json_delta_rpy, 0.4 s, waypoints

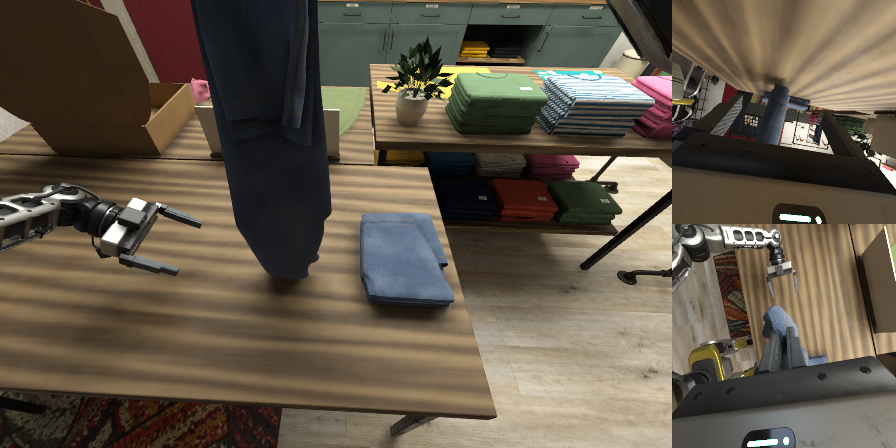R 450 85 1315, 2 50 -87, 100 -5 0, 9. L 460 311 890, -4 -86 -50, 100 -5 0, 110. Base. Head 0 49. Camera 118 0 1342, 66 0 -75, 0 -100 0

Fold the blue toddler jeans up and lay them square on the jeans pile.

{"right": {"position": {"x": 0.0, "y": -0.4, "z": 0.3}, "rotation": {"roll": 0.1, "pitch": 0.0, "yaw": 0.0}, "grip": 0.05}, "left": {"position": {"x": 0.2, "y": -0.1, "z": 0.5}}, "head": {"pan": 0.1, "tilt": 0.0}}
